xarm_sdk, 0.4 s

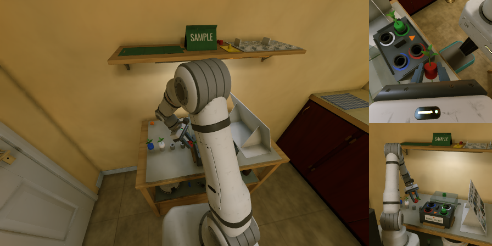R 438 68 197, -27 -55 -79, -89 45 -1, 33. Base. Camera 6 142 750, 73 -7 -68, -10 -100 0
arm.set_servo_cartesian([438.5, 67.7, 196.9, -179.1, -38.0, -117.2])
arm.set_gripper_position(257)
base.move(0.0, 0.0, 0.0)

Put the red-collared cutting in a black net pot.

arm.set_servo_cartesian([440.5, 33.0, 233.4, -178.9, -53.3, -107.4])
arm.set_gripper_position(250)
base.move(0.1, 0.0, 0.0)
